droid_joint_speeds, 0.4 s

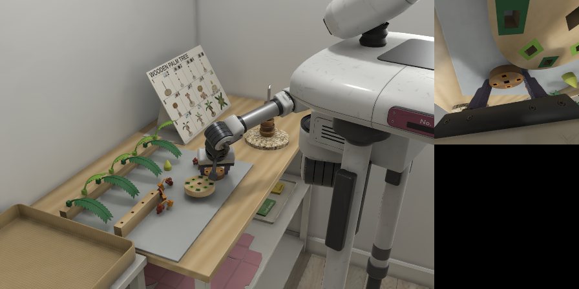R joints 67 99 -99 137 -120 90 -64, 658 -79 25, 40 -36 -84, 68 73 1, 67. Torso joints 560. Base. Camera -159 865 774, 57 -68 -46, -76 -64 -1

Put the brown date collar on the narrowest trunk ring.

[0.02, 0.05, 0.11, 0.00, 0.12, 0.03, -0.03, 0.48, 0.000, 0.000, 0.000, 0.000]
